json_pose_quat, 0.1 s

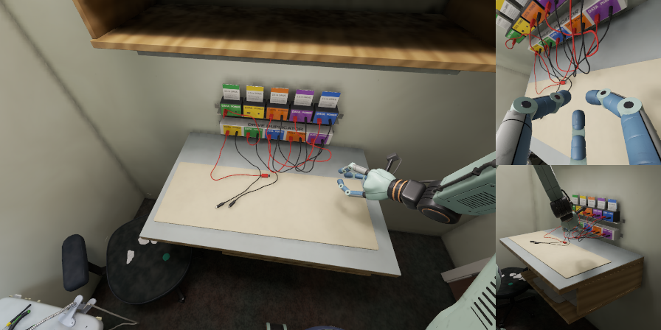R 494 -37 1013, 62 57 -54, -28 -49 -83, 23, tips 0 -19 147, 17 10 147, -17 10 147. Base. Head 8 50. Camera 46 221 1555, 64 9 -77, 14 -99 0
{"arm": {"position": [0.494, -0.037, 1.013], "rotation": [0.419, -0.831, 0.284, -0.231], "gripper": 0.023, "thumb": [0.000, -0.019, 0.147], "index": [0.017, 0.010, 0.147], "middle": [-0.017, 0.010, 0.147]}, "base": [0.000, 0.000, 0.000], "head": [0.141, 0.871]}

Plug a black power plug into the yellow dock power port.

{"arm": {"position": [0.484, 0.006, 1.006], "rotation": [0.418, -0.862, 0.214, -0.192]}}
